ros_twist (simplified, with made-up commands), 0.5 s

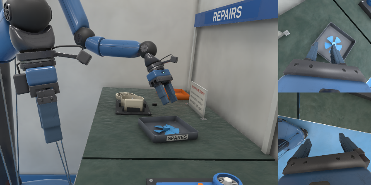R 451 -442 146, 17 -2 -98, 62 -78 12, 94. L 661 30 107, 50 -32 -81, -53 -85 0, 43. Base. Camera 700 -825 335, -18 95 -24, 98 20 7

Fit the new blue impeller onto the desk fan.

right_twist: {linear: {x: 0.000, y: 0.000, z: 0.000}, angular: {x: 0.00, y: 0.00, z: 0.00}}
right_gripper: {position: 0.094}
left_twist: {linear: {x: 0.004, y: -0.126, z: -0.085}, angular: {x: -0.02, y: -0.04, z: -0.21}}
left_gripper: {position: 0.043}
cmd_vel: {linear: {x: 0.000, y: 0.000}, angular: {z: 0.000}}
